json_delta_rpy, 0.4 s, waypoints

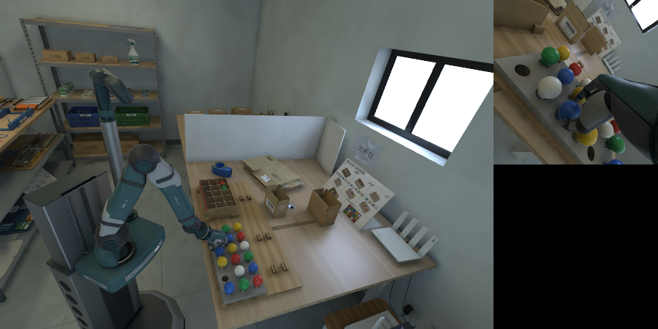R 371 276 828, 14 -2 -99, 66 75 7, 24, tips 15 20 124, 16 74 126, 6 44 72. Base. Camera 692 -426 1761, -27 82 -51, 93 37 10

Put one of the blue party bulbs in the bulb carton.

{"arm": {"position": {"x": -0.2, "y": -0.1, "z": 25.7}, "rotation": {"roll": 0.0, "pitch": 0.1, "yaw": 0.1}, "grip": 0.10, "thumb": {"thumb_x": 0.9, "thumb_y": 7.2, "thumb_z": -0.8}, "index": {"index_x": 0.8, "index_y": -7.4, "index_z": -0.9}, "middle": {"middle_x": 0.0, "middle_y": 0.1, "middle_z": -4.2}}, "base": {"forward": -0.1, "left": 0.0, "turn_left": 0.0}}
